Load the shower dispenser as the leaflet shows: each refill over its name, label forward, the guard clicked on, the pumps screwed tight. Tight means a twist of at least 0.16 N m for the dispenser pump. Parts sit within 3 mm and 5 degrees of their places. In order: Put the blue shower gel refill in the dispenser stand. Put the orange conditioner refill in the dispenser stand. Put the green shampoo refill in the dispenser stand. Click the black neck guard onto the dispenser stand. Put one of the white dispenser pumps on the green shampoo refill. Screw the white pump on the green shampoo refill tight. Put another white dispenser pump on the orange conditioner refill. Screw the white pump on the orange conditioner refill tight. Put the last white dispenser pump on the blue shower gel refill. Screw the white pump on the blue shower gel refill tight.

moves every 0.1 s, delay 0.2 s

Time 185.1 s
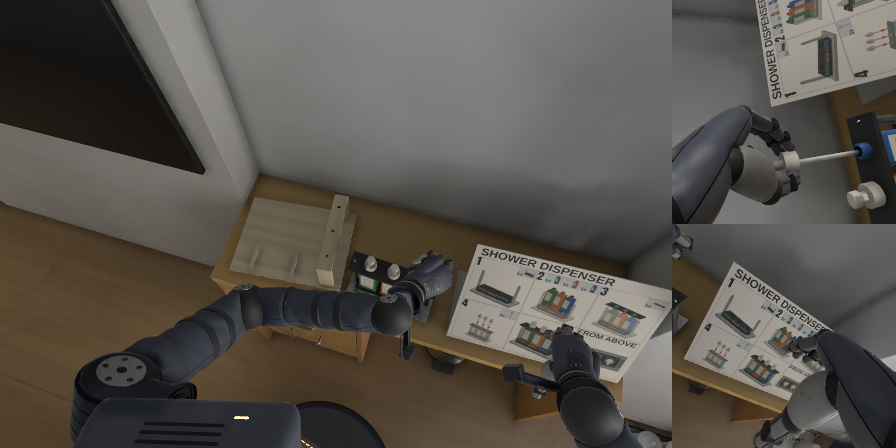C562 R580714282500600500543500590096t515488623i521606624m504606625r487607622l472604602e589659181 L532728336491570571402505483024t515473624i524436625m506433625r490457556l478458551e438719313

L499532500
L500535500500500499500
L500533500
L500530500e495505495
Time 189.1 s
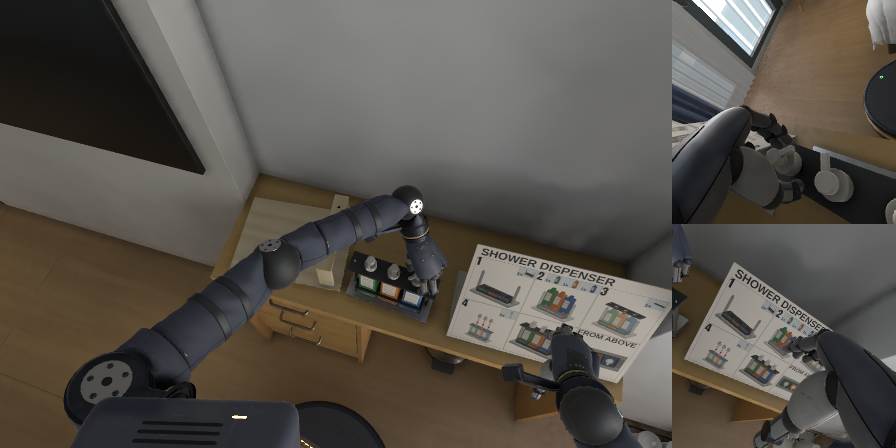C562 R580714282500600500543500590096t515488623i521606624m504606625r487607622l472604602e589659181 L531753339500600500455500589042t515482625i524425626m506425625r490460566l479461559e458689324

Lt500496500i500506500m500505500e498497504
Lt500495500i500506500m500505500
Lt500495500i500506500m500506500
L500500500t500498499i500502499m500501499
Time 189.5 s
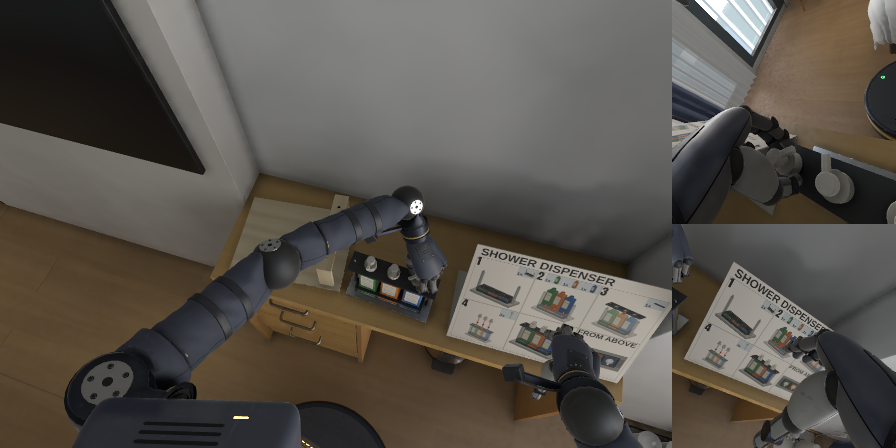C562 R580714282500600500543500590096t515488623i521606624m504606625r487607622l472604602e589659181 L531753338500600500454500589028t515476625i524433626m506432626r490460566l479461559e457688324

L499500500500499500500t500491497i499504498m500504498r500500499l500500499e498496504
L499499500t501483495i499507497m499507497r500500497l500500497
L499496501t502479494i498510497m499510496l501500497
L500495500500499500500r500500497
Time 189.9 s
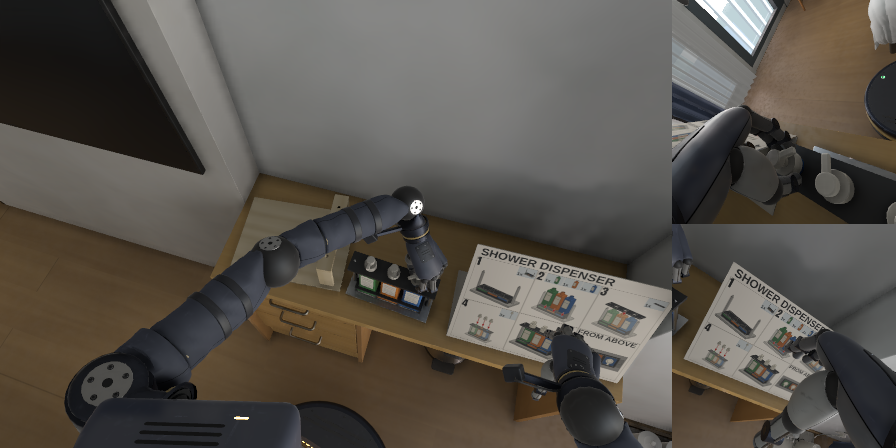C562 R580714282500600500543500590096t515488623i521606624m504606625r487607622l472604602e589659181 L531753338500600500454500589025t515474624i524435625m507433625r490460566l479461559e457687325

L500495500500497500500i498510497r500500497l501499498
L500495500500492499500i499511497l500500498
L499498500500486500500r500500497l500500498
L499500500500483500500l500500498
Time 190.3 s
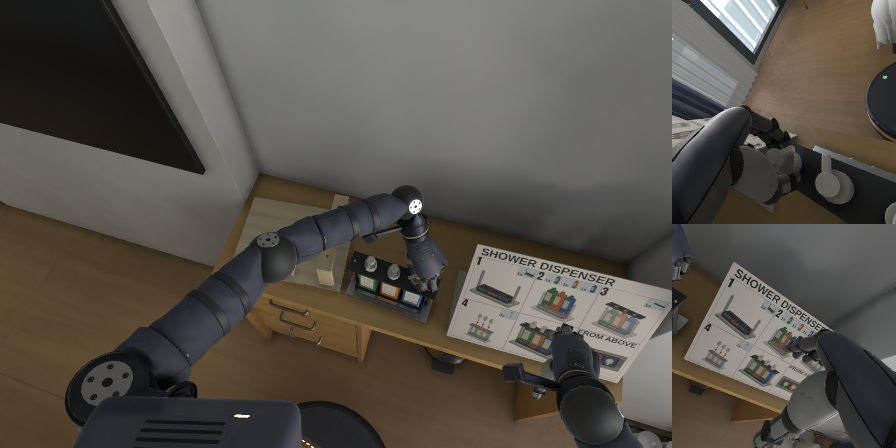C562 R580714282500600500543500590096t515488623i521606624m504606625r487607622l472604602e589659181 L531752339500600500452500588023t515473624i523436625m506434625r490460562l479460556e455687327

L500501500500482500500r500499497l500499498
L500501500500482499500
L500500500500483499500l500499498
L499499499500484500500r499499499
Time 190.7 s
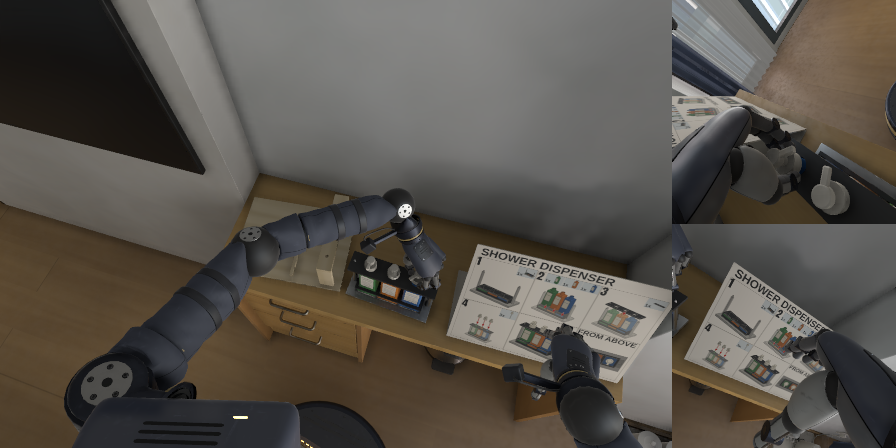C562 R580714282500600500543500590096t515488623i521606624m504606625r487607622l472604602e589659181 L531751339500600500433499574023t515473624i524436625m506434625r490460559l479460553e446689331

L499500499500484500500
L500500500500484500500
L500500500500484499500r500499499l500499499
L500500500500484499500
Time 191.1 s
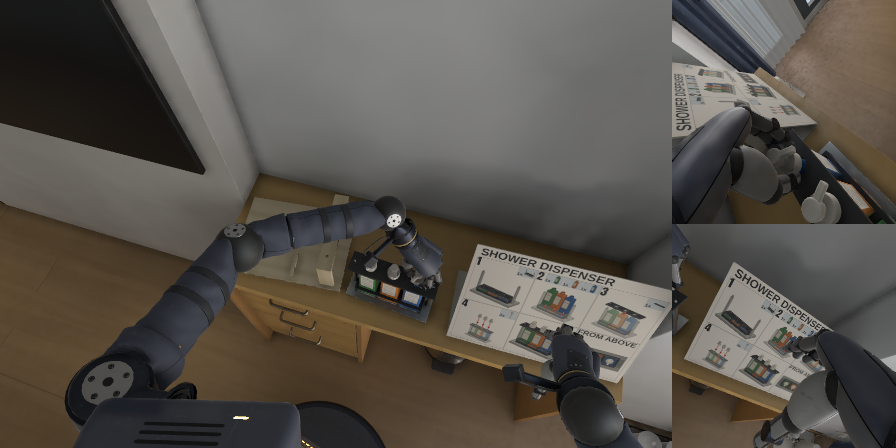C562 R580714282500600500543500590096t515488623i521606624m504606625r487607622l472604602e589659181 L531751339500600501417499555023t515473624i524436625m506434625r490459557l478459551e438691334

L499500500500484500500
L500500500500484500500
L500499500500485500500
L500500499500491500500
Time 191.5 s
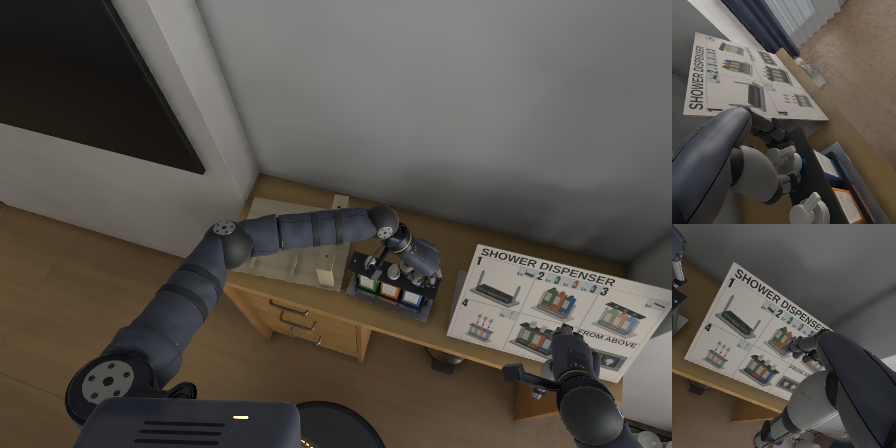C562 R580714282500600500543500590096t515488623i521606624m504606625r487607622l472604602e589659181 L531751339500600500407500537023t515473624i524436625m506434625r490458556l478458551e433691336

hold
L500500500500499500500
hold
hold
